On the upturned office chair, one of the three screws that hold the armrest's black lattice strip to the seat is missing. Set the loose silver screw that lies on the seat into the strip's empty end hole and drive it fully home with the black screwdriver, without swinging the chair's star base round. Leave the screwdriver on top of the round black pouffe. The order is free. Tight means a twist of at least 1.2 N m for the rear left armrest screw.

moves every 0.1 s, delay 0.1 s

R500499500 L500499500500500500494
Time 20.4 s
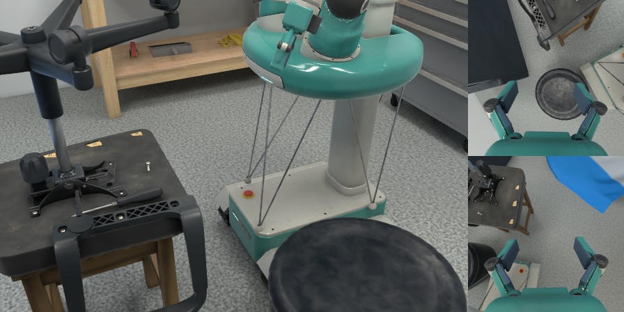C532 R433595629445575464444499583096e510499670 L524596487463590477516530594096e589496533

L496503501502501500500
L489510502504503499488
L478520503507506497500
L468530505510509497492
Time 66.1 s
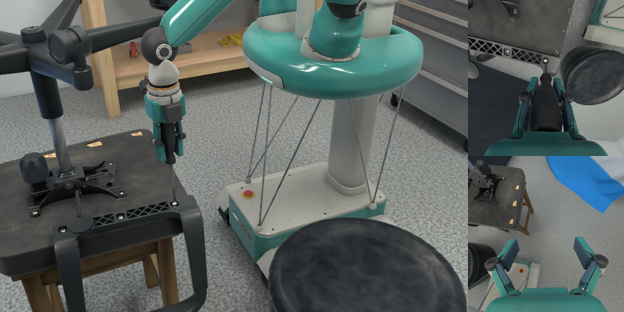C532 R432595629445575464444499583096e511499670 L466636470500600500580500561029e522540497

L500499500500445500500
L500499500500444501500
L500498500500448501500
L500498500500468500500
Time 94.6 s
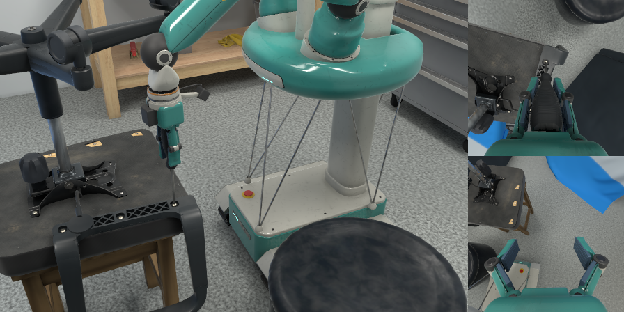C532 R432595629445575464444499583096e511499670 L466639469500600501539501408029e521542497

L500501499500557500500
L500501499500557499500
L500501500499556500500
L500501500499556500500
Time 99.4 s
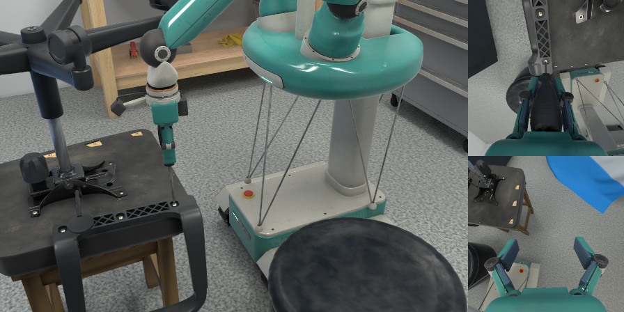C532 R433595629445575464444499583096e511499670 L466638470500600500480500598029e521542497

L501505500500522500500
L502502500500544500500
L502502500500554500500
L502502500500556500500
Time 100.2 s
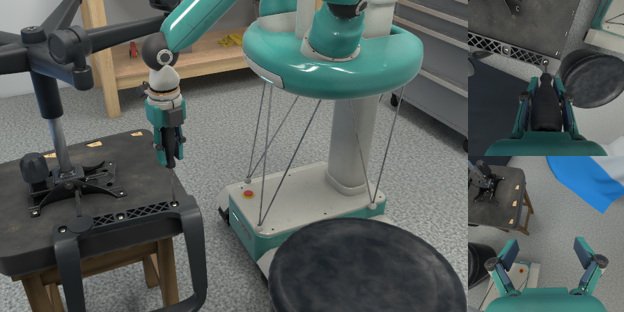C532 R433595629445575464444499583096e511499670 L466639470500600500592500539029e521542497

L501502499500556500500
L501502500499556500500
L501502500499557500500
L500502499500557500500
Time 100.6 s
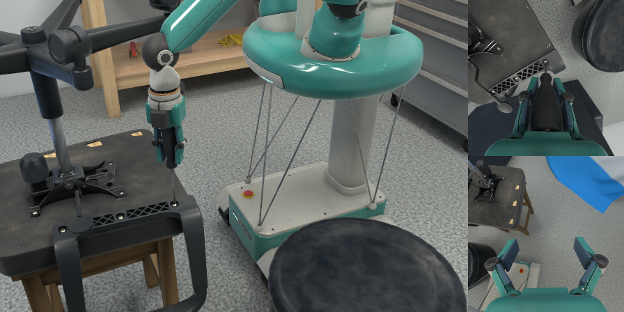C532 R433595629445575464444499583096e511499670 L467639470500600500591500458029e521542497

L500502499500556499500
L500502500499556500500
L500502500499556500500
L500502500500556500500
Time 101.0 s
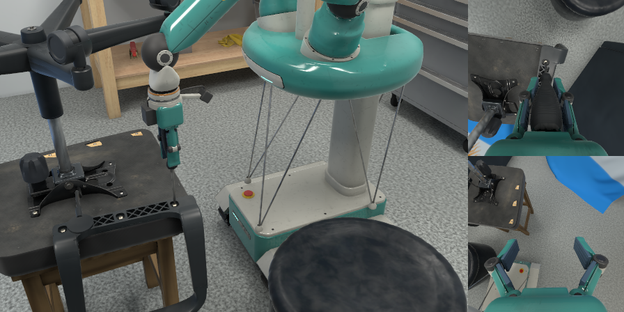C532 R433595629445575464444499583096e511499670 L466639469500600500529500404029e521543497

L500502500500556500500
L500502500499556500500
L500502500499556500500
L500502500500556500500
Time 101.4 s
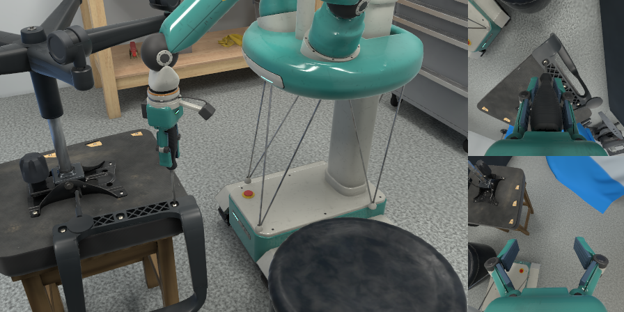C532 R433595629445575464444499583096e511499670 L466639469500600500449500414029e521543497

L500502500500556499500
L500502500499557500500
L500502500499557500500
L500502500500556500500
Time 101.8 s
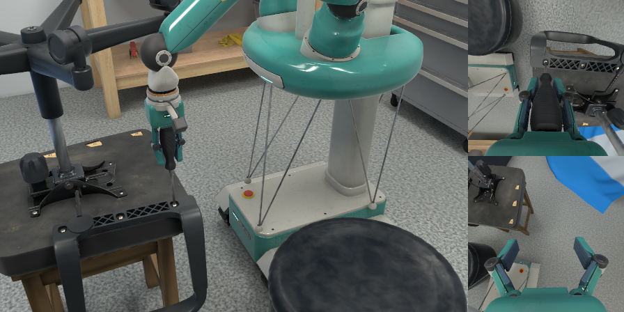C532 R433595629445575464444499583096e511499670 L466639470500600500402500481029e521543497

L500502500500556500500
L501502501499556500500
L501502501499556500500
L501501500499552500500
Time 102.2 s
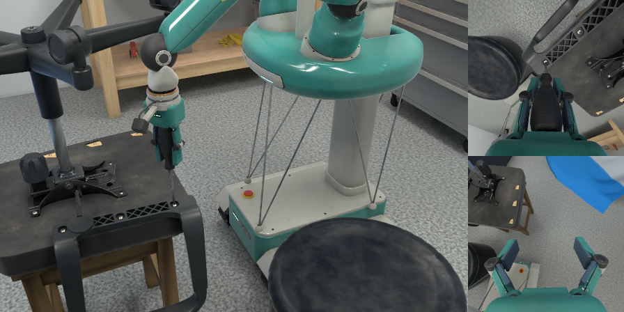C532 R433595629445575464444499583096e511499670 L466639470500600500420500560029e521543497

L501497500500533500500
L500494500500509500500
L500493500500480500500
L500496500500456500500
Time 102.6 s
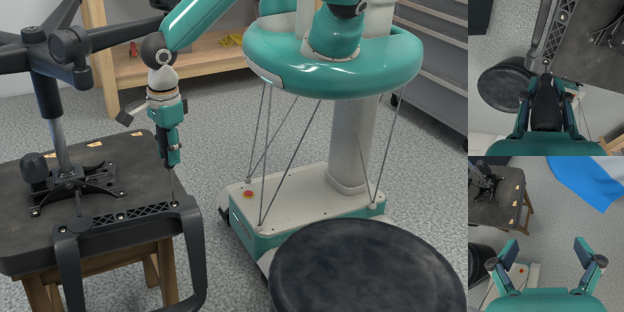C532 R432595629445575464444499583096e511499670 L466638470500600500430500571029e521542497

L500498500500446500500
L501499499500445500500
L501498499500445500500
L501498500500445500500
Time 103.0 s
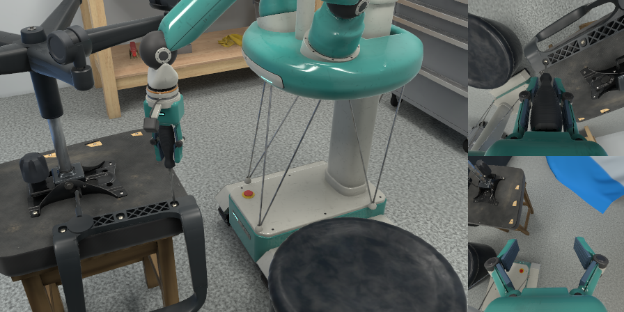C532 R432595629445575464444499583096e511499670 L466638469500600500400500497029e521542497

L501498500500445500500
L501498500500445500500
L501498500500444500500
L501499500500444500500
